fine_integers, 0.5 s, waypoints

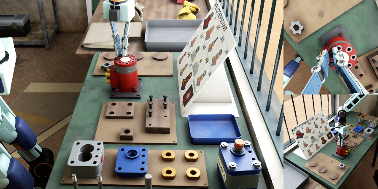R 476 85 969, 0 0 -100, 86 -52 0, 12. Base. Camera 314 -1095 1527, 16 83 -53, 98 -21 -2
47623,8496,96859,27325,15447,-55,1201,0,0,0

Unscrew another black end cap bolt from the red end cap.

47032,8490,96972,17893,25787,-138,763,-13,7,-1
